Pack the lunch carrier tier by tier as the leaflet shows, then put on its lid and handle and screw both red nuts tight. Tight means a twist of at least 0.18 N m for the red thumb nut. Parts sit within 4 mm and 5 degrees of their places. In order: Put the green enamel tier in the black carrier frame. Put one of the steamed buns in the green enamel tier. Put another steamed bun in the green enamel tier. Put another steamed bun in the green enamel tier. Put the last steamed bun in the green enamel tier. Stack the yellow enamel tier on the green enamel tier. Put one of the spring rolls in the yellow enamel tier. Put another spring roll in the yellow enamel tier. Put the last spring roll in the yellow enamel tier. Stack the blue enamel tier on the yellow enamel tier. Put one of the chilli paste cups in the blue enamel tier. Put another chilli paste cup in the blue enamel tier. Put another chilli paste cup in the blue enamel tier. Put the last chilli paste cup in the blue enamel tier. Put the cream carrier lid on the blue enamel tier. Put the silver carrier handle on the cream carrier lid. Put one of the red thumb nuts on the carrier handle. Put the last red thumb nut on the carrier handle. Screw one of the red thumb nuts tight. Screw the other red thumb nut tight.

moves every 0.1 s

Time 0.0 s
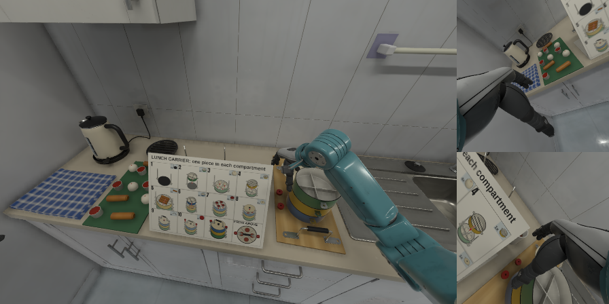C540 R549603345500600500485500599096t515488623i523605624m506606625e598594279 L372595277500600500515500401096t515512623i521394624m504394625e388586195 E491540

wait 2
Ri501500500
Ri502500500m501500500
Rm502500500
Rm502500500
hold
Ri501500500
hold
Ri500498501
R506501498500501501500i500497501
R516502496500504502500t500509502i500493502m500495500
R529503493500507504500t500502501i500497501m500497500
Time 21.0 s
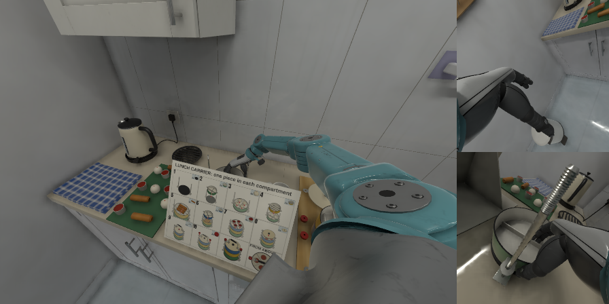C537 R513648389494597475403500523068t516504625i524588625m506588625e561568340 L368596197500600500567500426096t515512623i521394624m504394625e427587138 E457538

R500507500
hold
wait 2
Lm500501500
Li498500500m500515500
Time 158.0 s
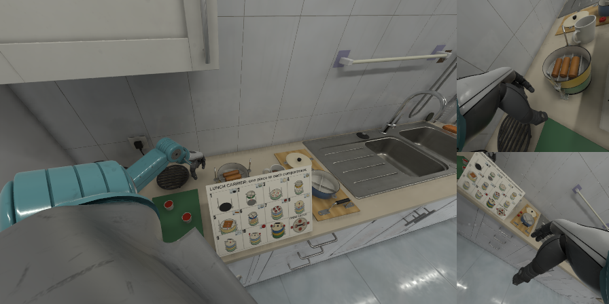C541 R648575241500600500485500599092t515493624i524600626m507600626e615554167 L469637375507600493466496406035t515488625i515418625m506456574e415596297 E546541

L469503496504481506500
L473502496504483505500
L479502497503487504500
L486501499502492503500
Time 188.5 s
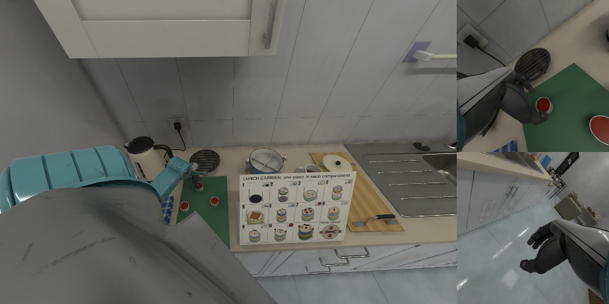C544 R679652191500600500597500523037t515520624i524573625m507573625e602569150 L466662366514599490512488401035t515488625i515418625m506456574e429607281 E546545

L501504498500499499500
L500500500
hold
hold
L500500500
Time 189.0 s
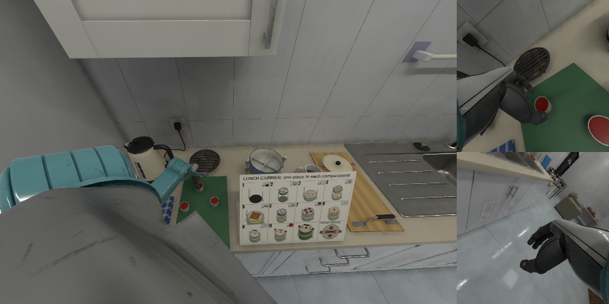C544 R679652191500600500597500523037t515520624i524573625m507573625e602569150 L466662366514598490512489401035t515488625i515418625m506456574e429607281 E546545

L500501500
L500509500
L499517500
L499520500
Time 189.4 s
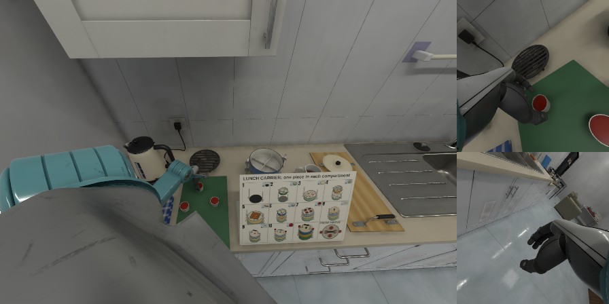C544 R679652191500600500597500523037t515520624i524573625m507573625e602569150 L466666366514598490512489401035t515488625i515418625m506456574e430608281 E546545

L500518500
L501511500
hold
L500501500
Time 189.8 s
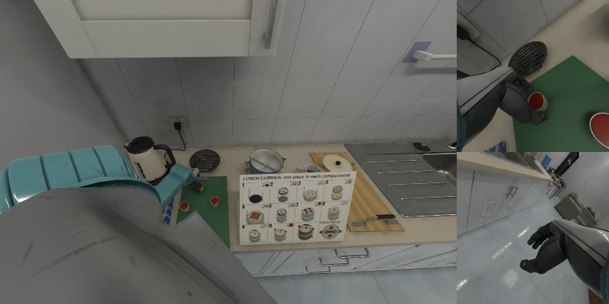C544 R679652191500600500597500523037t515520624i524573625m507573625e602569150 L466670366514598490512489401035t515488625i515418625m506456574e432608281 E546545

Lt500498500i500503500
Lt500495500i500505500
Li500505500
Lt500496500i500505500
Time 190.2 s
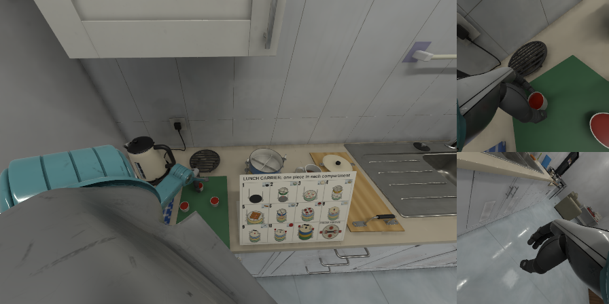C544 R679652191500600500597500523037t515520624i524573625m507573625e602569150 L466671366514598490512489401029t515484625i515423625m506456574e432608281 E546545

Lt500496500i500505500
Lt500496500i500505500
Lt500496500i500505500
Lt500495500i500505500
Lt500499500i500501500
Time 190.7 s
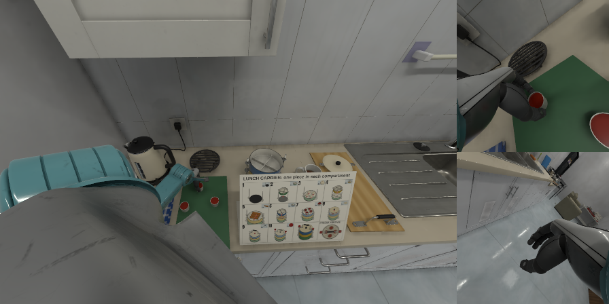C544 R679652191500600500597500523037t515520624i524573625m507573625e602569150 L466671366514598491512489401022t515480625i515428626m506456574e432608281 E546545

Lt500496499i501504499m500500499
Lm500500497
Lt500494499i500506499
Lm500500497
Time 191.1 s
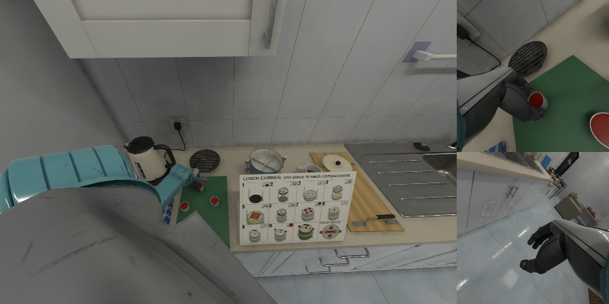C544 R679652191500600500597500523037t515520624i524573625m507573625e602569150 L466671366514598490512489401021t515479624i515429625m506456572e432608281 E546545

Lm500500497
Lm500500497
Lm500500497
L501494500
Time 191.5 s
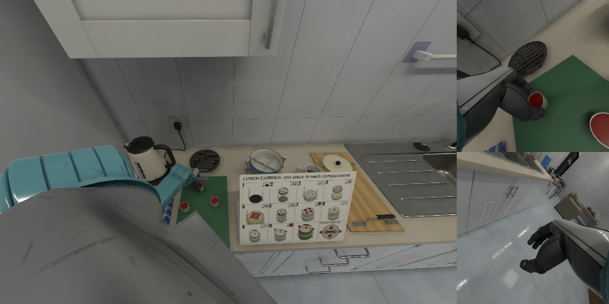C544 R679652191500600500597500523037t515520624i524573625m507573625e602569150 L466670366514598490512489401021t515479624i515429625m506456568e432608281 E546545

L504483501
L512471502
L522462504500501500500
L531459506
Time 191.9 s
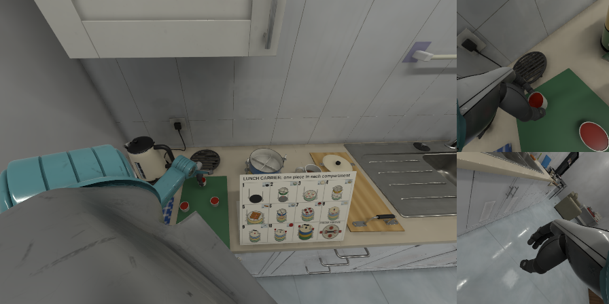C544 R679652191500600500597500523037t515520624i524573625m507573625e602569150 L473658367514599491512489401021t515479624i515429625m506456567e432609282 E546545

L536459507e514503523
L538459508e518502526
L538459508500501500500e522502528
L539459507
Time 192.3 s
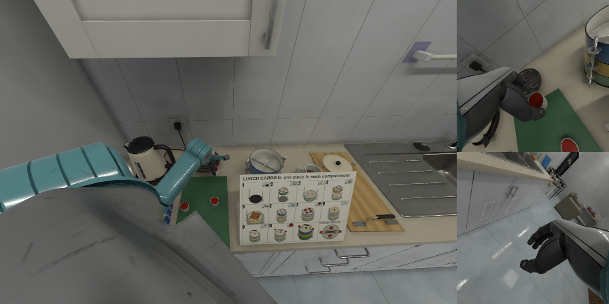C544 R679652191500600500597500523037t515520624i524573625m507573625e602569150 L488641370514599491511489401021t515479624i515429625m506456567e440610292 E546545

L540461507499501500500
L542464508499501500500
L546469509
L549476509500501500500
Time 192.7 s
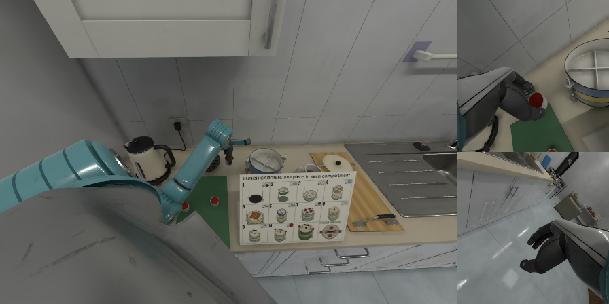C544 R679651191500600499597500523037t515520624i524573625m507573625e602569150 L506627373514598490510488401021t515479624i515429625m506456567e454609305 E546545

L552482509
L554488509500502500500
L555492510
L555496510
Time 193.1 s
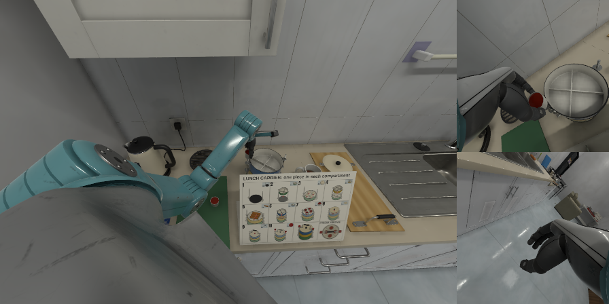C544 R679651191500600499597500523037t515520624i524573625m507573625e602569150 L529622377513599489508488401021t515479624i515429625m506456567e472604313 E546545

L556497510e536481516
L555501509501501499500e531477519
L553505509e526475520
L544514508e520477517
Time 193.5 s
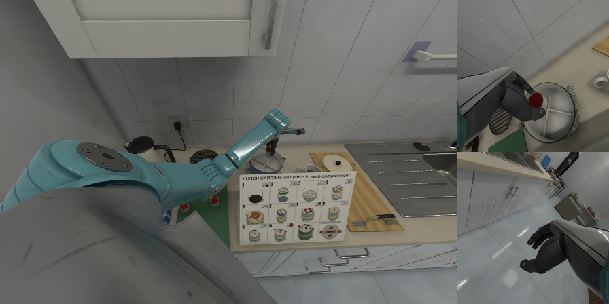C544 R679652191500600499597500523037t515520624i524573625m507573625e602569150 L551623380513599490507489401021t515479624i515429625m506456567e487595321 E546545

L531524506e515485509
L518533504e510495500
L508538501
L502536500
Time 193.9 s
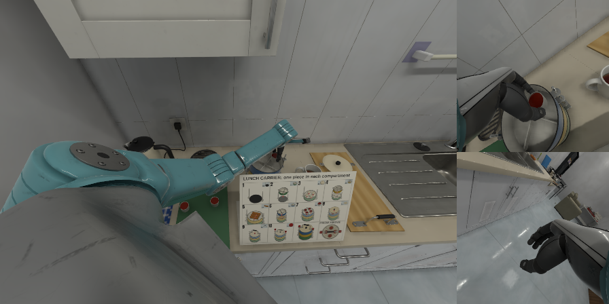C544 R679652191500600500597500523037t515520624i524573625m507573625e602569150 L558636382513599490507489401021t515479624i515429625m506456567e492591322 E546545

L500531499
L500521500
L499510500
hold
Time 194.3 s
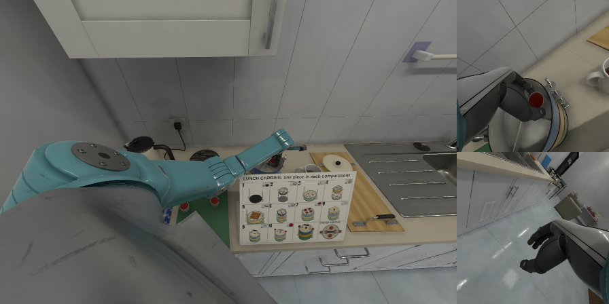C544 R679652191500600500597500523037t515520624i524573625m507573625e602569150 L558643382514599490507489401021t515479624i515429625m506456567e492592321 E546545

hold
L500500500
hold
L500502500
L499504501t500496499i501504499
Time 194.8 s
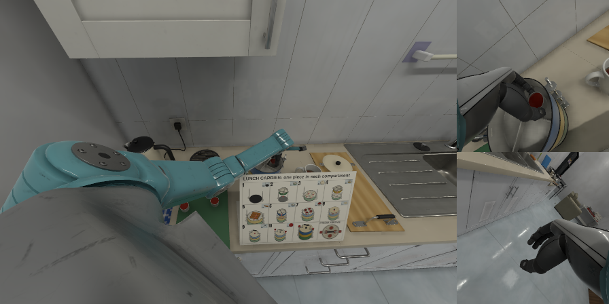C544 R679652191500600500597500523037t515520624i524573625m507573625e602569150 L558644382514598490507489401021t515479624i515429625m506456567e492592320 E546545

Lt500499500i500501500
Lt500501500i500499500
L500501500t500501500i500498500
Lt500502500i500498500
Lt500502500i500497500
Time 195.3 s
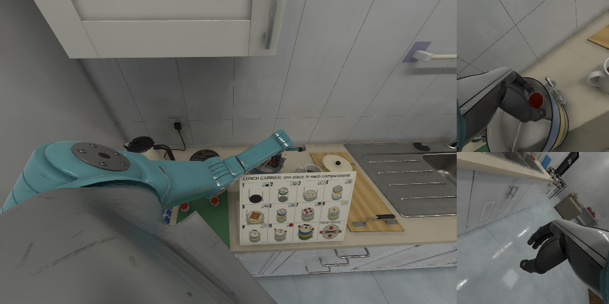C544 R679652191500600500597500523037t515520624i524573625m507573625e602569150 L558645382514598490507489401024t515481624i515427625m506456567e492592320 E546545

Lt500504500i500496500
Lt500502500i500496500m500500503
Lm500500505
Lm500500505
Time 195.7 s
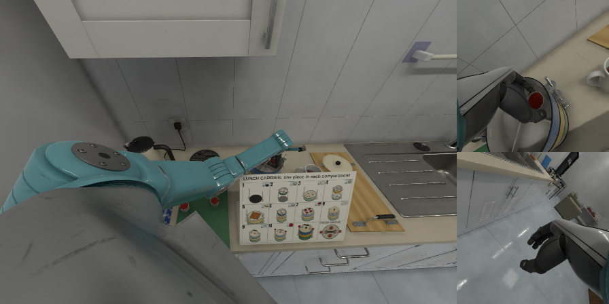C544 R679652191500600500597500523037t515520624i524573625m507573625e602569150 L558645382514598490507489401029t515484624i515423625m506457570e492592320 E546545

L500498500m500500504
L499489500
L497477500t500502500i500497500
L489467498500501501500t500504500i500495500
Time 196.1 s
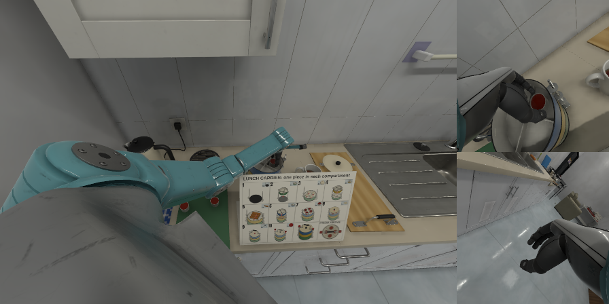C544 R679652191500600500597500523037t515520624i524573625m507573625e602569150 L558640382514598490507489401029t515484624i515422625m506457574e491592321 E546545

L477464495500503502500t500504500
L463474491499504503500
L453487489499505504500
L448497488499505504500e451514499
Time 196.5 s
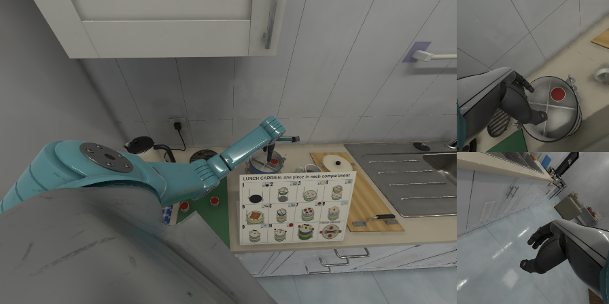C544 R679652191500600500597500523037t515520624i524573625m507573625e602569150 L544629379510599490503489401035t515488624i515418625m506457574e479597322 E546545

L447500487500505504500
L446502487500506504500
L446503487499506504500
L446503488499505504500
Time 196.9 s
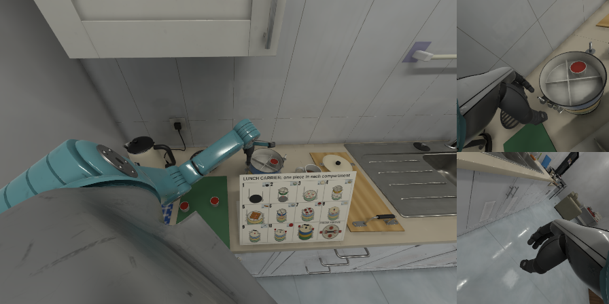C544 R679652191500600500597500523037t515520624i524573625m507573625e602569150 L522629374505599490495490401035t515488624i515418625m506457574e457601319 E546545

L447503488499505504500
L447505486500505504500
L448508484500505504500
L451512482500506504500
